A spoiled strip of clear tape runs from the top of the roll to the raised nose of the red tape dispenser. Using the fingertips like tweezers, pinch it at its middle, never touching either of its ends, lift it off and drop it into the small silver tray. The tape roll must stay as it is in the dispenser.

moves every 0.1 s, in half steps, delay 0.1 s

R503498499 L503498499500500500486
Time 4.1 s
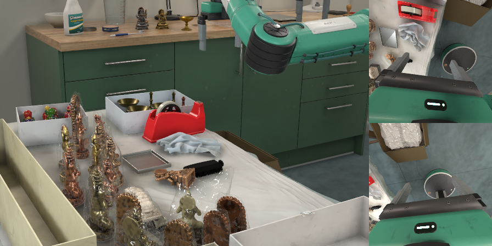C519 R617563734501600500587500550110e707521752 L530570633500600500587500550110e554556553

L498500504500490500500
L491504509500474500471
L485510515500464500500
L478516520500460500486
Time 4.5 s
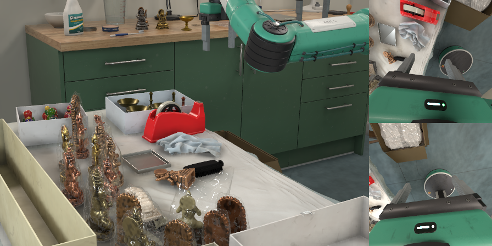C519 R617563734501600500587500550110e707521752 L529571635500600500580500560081e554555553

L473518524499460502500
L470520527499460502485
L469522529502462501500
L470522527502462501486
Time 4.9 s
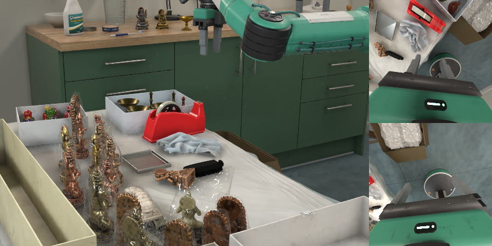C519 R617563734501600500587500550110e707521752 L522576640500600499559500580052e552550556

L470524527502460501500
L472526526499460502500
L473528524499462502500
L473530524502462501500
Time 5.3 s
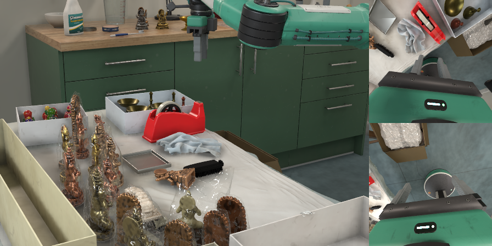C519 R617563734501600500587500550110e707521752 L516582646500600499534501594038e550543560

L476532523502460501500
L477536522502460501500
L481538519502462501500
L484540514500462500500e491492525
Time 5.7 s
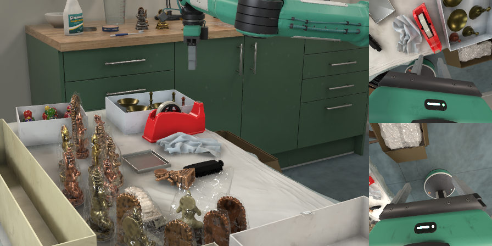C519 R617563734501600500587500550110e707521752 L510590651500600500506500600038e548538565

L488542510499460502500
L494546508499460502500
L497542505502460501500
L500538500502460501500
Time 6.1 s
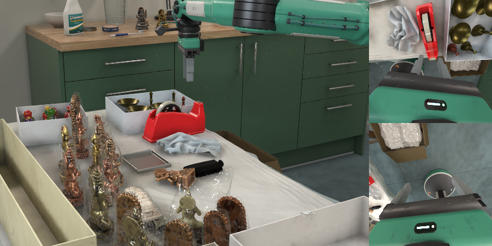C519 R617563734501600500587500550110e707521752 L507599654500600499477501597038e547537569

L501530498502462501500
L503522499500462500500
L503512499500470500500
hold
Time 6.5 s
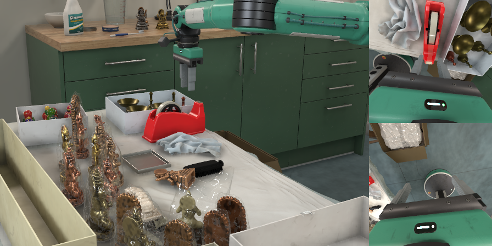C519 R617563734501600500587500550110e707521752 L507606654500600500451500587038e547538570

hold
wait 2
L504496500
L505494498
L505494498
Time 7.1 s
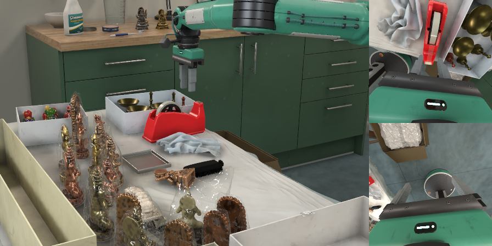C519 R617563734501600500587500550110e707521752 L507606654500600500448500585038e547538570

hold
hold
L501518498500500500497
L499540497
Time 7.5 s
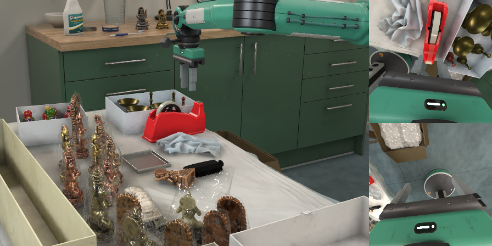C519 R617563734501600500587500550110e707521752 L507606654500600500448500585038e547538570

L499548497499500502497
L502542496
L504530497502500501497
L503518499
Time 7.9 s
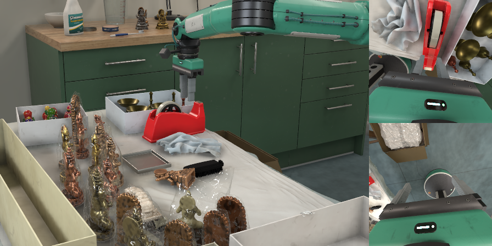C519 R617563734501600500587500550110e707521752 L507615653500600499448500585032e546538572

L503508499500500500497
L503502499
L503502499500500500497
hold
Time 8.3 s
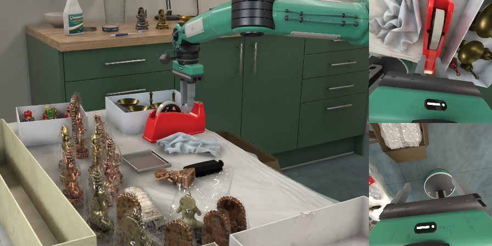C519 R617563734501600500587500550110e707521752 L507618653500600500448500585026e546538572

L503500499500500500497
hold
L503496499499500502497
hold
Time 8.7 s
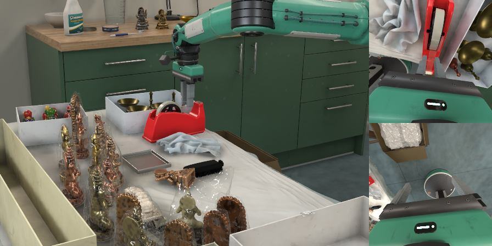C519 R617563734501600500587500550110e707521752 L507619653500600500448500585020e546538572

L503496499502500501497
hold
L503498499500500500500
L503496499
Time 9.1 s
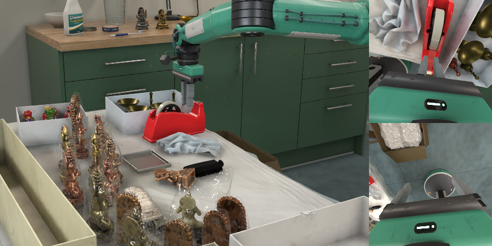C519 R617563734501600500587500550110e707521752 L507618653500600500448500585015e546539572

L503488499
L502476496
L500462491
L494452481500502500500
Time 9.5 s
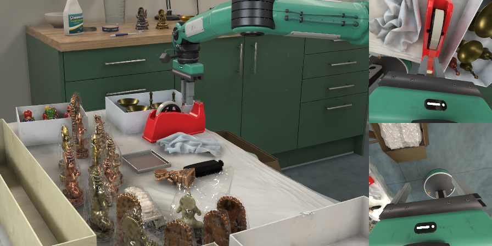C519 R617563734501600500587500550110e707521752 L506616653500600500448500585015e546538572

L483462455500512500500
L471478428500524500500
L463500412500532500500
L461512407500532500500
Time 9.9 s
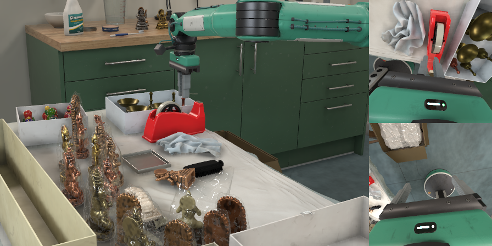C519 R617563734501600500587500550110e707521752 L503610645500600500455500590015e549543563

L462518405498532499500
L461518407497532501500
L461518407497532501500
L462518405499534502500
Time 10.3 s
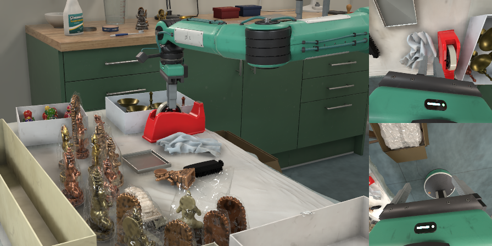C519 R617563734501600500587500550110e707521752 L494613626500600500478500598015e554555553

L462518405500534500500
L463518408498532499500
L462522409497532501500
L464532415499532502500e507508490
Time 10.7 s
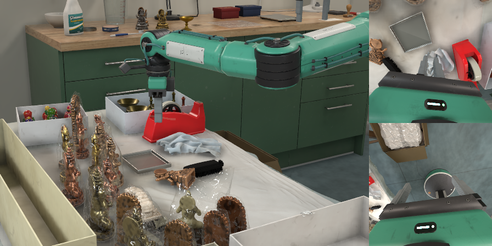C519 R617563734501600500587500550110e707521752 L485618606501600500502500600015e558565547

L472550430499532502500e503498495
L482566449497532501500
L492566473499534502500
L498556487500532500500
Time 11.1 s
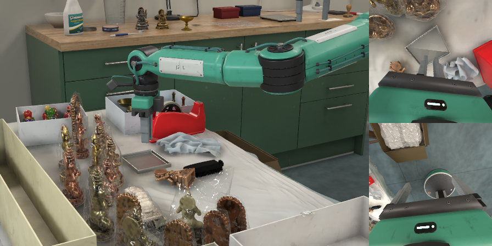C519 R617563734501600500587500550110e707521752 L479628592500600500525500597015e560566546

L502538496500518500500
L503524499
L504510500
hold
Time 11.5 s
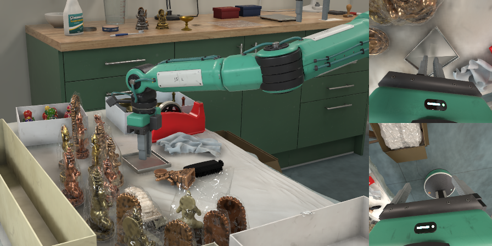C519 R617563734501600500587500550110e707521752 L478638590500600500539500592015e559566547

hold
L503496499500500500530
hold
hold
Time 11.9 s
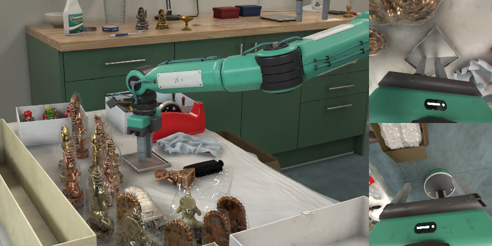C519 R617563734501600500587500550110e707521752 L478639590500600500539500592034e559566547

hold
L504494500
L504480500
L504462500
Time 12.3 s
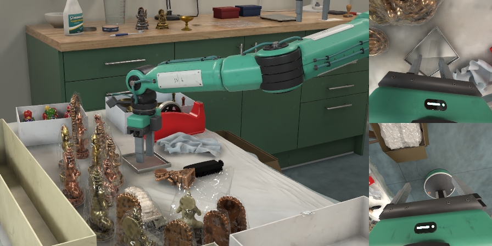C519 R617563734501600500587500550110e707521752 L478638590500600500539500592045e559566547

L503440499
L504424497
L504416500
L504416500
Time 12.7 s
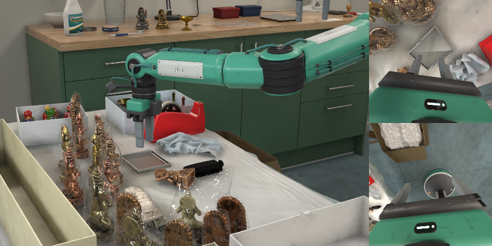C519 R617563734501600500587500550110e707521752 L478626590500600500539500592045e560567545

L503430499
L503448499e494482503
L503470499
hold
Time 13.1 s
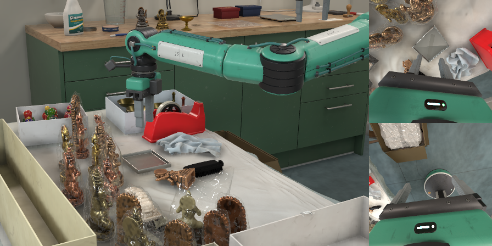C519 R617564734501600500587500550110e707521752 L478613590500600500539500592045e560566545

hold
L503498499
hold
hold
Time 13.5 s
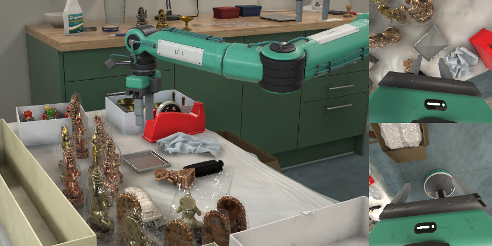C519 R617563734501600500587500550110e707522752 L478612590500600500539500592045e560566545

hold
hold
hold
hold
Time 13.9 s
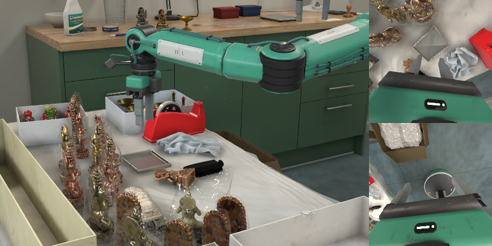C519 R617563734501600500587500550110e707522752 L478612590500600500539500592045e560566545

done
